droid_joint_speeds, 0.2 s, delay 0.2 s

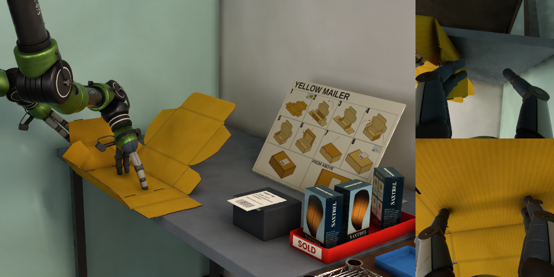R joints -40 12 67 -34 -101 -42, 454 -3 817, 18 1 -98, 6 100 2, 126, tips 0 -74 145, 12 74 146, -12 74 147. L joints 7 -35 114 -42 -42 -62, 373 278 892, 66 -14 -74, 9 99 -11, 65, tips 0 42 146, 12 -41 146, -12 -39 147. Torso joints 755. Base. Camera -318 -1533 1398, 54 80 -27, 83 -56 0

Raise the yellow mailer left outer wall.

[0.00, 0.00, 0.00, 0.00, 0.00, 0.00, 0.07, 0.000, 0.000, 0.000, 0.000, 0.000, 0.000, 0.000, 0.000, 0.000, -0.49, 0.12, -0.02, 0.27, -0.37, 0.05, 0.48, 0.000, 0.000, 0.000, 0.000, 0.000, 0.000, 0.000, -0.006, 0.000, 0.000, 0.000, 0.000, 0.00]
